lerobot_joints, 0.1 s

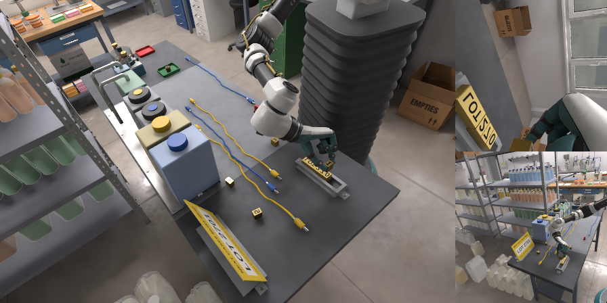R joints 7 53 86 105 -77 -133, 445 -391 94, 64 24 -73, -34 94 1, 10, tips 15 29 124, 15 63 125, 7 45 63, -10 43 56, -22 42 51. Torso joints 443. Base. Camera 827 -712 685, -67 9 -74, 28 95 -14
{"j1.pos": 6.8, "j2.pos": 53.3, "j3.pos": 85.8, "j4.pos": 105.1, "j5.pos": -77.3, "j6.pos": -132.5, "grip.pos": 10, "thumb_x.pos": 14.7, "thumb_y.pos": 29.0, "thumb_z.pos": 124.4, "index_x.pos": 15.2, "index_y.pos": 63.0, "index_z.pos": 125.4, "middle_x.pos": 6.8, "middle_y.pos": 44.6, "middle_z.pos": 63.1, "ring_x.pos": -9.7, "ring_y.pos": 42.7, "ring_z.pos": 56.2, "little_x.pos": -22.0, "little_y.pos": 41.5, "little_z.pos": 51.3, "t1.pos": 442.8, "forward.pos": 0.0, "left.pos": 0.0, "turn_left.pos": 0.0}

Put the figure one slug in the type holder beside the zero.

{"j1.pos": 10.3, "j2.pos": 47.6, "j3.pos": 82.9, "j4.pos": 98.6, "j5.pos": -79.6, "j6.pos": -132.2, "grip.pos": 0, "thumb_x.pos": 15.2, "thumb_y.pos": 41.1, "thumb_z.pos": 121.4, "index_x.pos": 17.2, "index_y.pos": 51.8, "index_z.pos": 122.6, "middle_x.pos": 6.8, "middle_y.pos": 44.6, "middle_z.pos": 63.0, "ring_x.pos": -9.9, "ring_y.pos": 42.1, "ring_z.pos": 55.7, "little_x.pos": -21.4, "little_y.pos": 40.7, "little_z.pos": 51.4, "t1.pos": 442.8, "forward.pos": 0.1, "left.pos": 0.0, "turn_left.pos": 0.0}
